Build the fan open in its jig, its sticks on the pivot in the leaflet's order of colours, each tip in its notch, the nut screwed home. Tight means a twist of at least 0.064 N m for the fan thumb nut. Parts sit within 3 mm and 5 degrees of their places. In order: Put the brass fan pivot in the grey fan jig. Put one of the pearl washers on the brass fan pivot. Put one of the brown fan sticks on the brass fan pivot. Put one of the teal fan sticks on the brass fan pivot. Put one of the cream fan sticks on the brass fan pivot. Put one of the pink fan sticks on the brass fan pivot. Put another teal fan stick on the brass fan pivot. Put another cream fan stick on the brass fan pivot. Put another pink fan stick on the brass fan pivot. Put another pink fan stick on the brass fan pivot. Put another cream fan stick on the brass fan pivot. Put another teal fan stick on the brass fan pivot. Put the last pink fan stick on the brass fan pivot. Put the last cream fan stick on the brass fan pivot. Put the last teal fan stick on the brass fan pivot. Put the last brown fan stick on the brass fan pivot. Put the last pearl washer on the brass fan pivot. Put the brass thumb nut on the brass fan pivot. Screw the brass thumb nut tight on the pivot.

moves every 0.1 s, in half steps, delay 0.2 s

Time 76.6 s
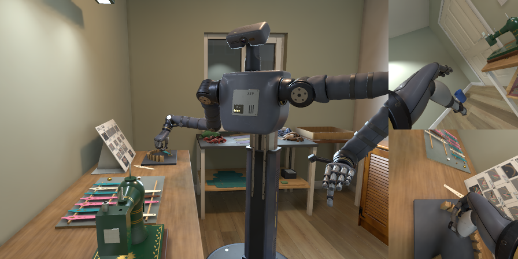C509 R448596640501600501444501417000t517540607i519552608m506543574r490540566l479539559e530551631 L598576422457570443542572556096t515512623i521394624m504394625r487393622l472396602e671495446

R489496481500498500500t500490501i499511500
R479500460500496500500t500488501i498515500
R468508440500496500500t500490499
R458512423500494500500
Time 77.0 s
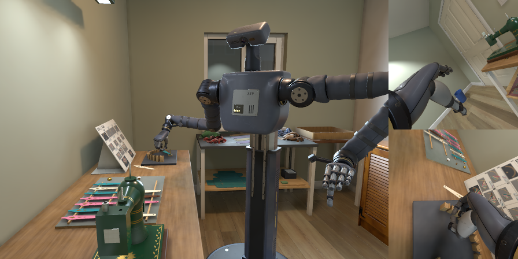C509 R447596638501600501444501417000t517535607i518557608m506544574r490540566l479539559e530552631 L599576422457570443542572556096t515512623i521394624m504394625r487393622l472396602e671495446

R454514414500492500500
R450514409498494501500
R454518414497494500500
R465530433
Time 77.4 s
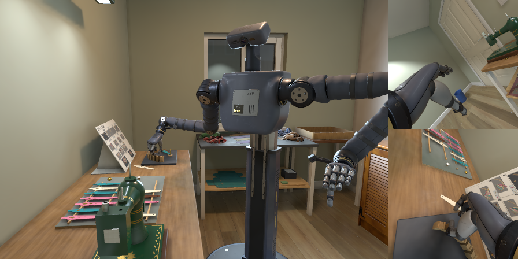C509 R439598623501600502448502415015t517525606i517568608m506544574r490540566l479539559e524555628 L598576422457570443542572556096t515512623i521394624m504394625r487393622l472396602e671495446

R477542454500496500500
R488538476
R496526493
hold
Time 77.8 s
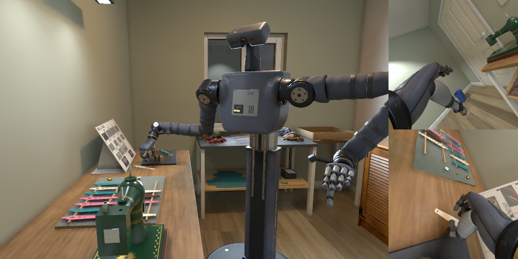C509 R431605608501600501451501413015t517525606i517568608m506544574r490540566l479539559e517560625 L598576422457570443542572556096t515512623i521394624m504394625r487393622l472396602e671495446

hold
R500500500
hold
R500502500
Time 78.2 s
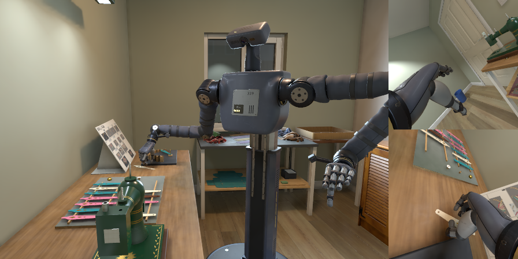C509 R430608607501600501451501413015t517525606i517568608m506544574r490540566l479539559e517561624 L598576422457570443542572556096t515512623i521394624m504394625r487393622l472396602e671495446

R500508500
R500516500
R500526503
R500530503
R500526500
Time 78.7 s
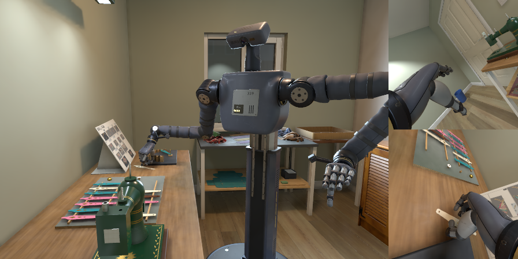C509 R430610607501600501451501413015t517525606i517568608m506544574r490540566l479539559e517561623 L598576422457570443542572556096t515512623i521394624m504394625r487393622l472396602e671495446

R500518500
hold
Ri500501500
R501504502
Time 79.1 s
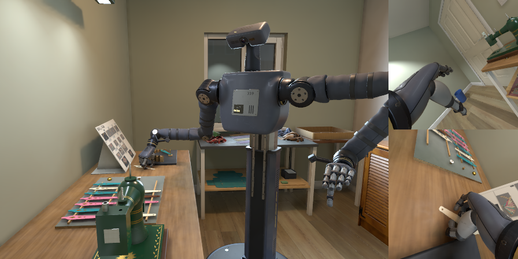C509 R430615607501600500451501413015t517525606i517568607m506544574r490540566l479539559e516563622 L598576422457570443542572556096t515512623i521394624m504394625r487393622l472396602e671495446

hold
Rt500505500i500496501
hold
R500504500500500500500
Ri500496501
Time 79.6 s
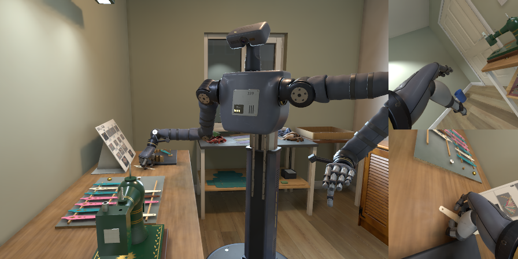C509 R430615607501600501451501413012t517527606i517567607m506543574r490540566l479539559e516563622 L599576422457570443542572556096t515512623i521394624m504394625r487393622l472396602e671495446

R501504502t500501500i500496501
Rt500502500i500496501
Rt500503500i500495500
Rt500503500i500495500
Rt500499500i500499500
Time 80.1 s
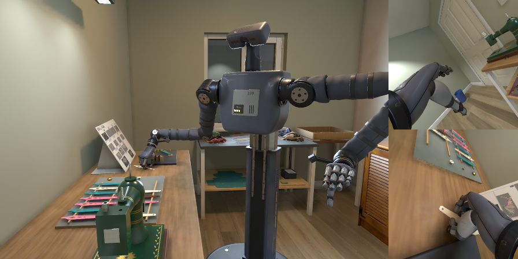C509 R430615607500600500451500413007t517531606i518562608m506543574r490540566l479539559e516563621 L599576422457570443542572556096t515512623i521394624m504394625r487393622l472396602e671495446

Rt501502498i501497498m500500499r500500498l500500499
Rt501503498i501496498m500500497r500500497l500500497
Rt501504498
R501502502m500500497r500500497l501500497
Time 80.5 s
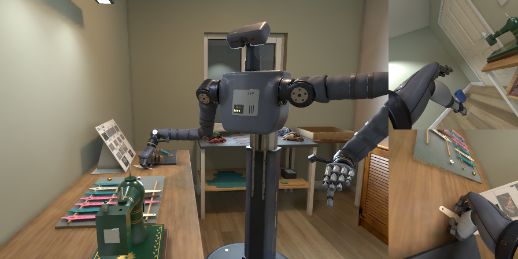C509 R430615607500600500451500413006t517531606i518561607m506543573r490540565l479539559e516563621 L599576422457570443542572556096t515512623i521394624m504394625r487393622l472396602e671495446

R501498502m500500497r500500497
R501490502m500500497l501501498
R500476500m500500497r500500497l500500498
R500462500
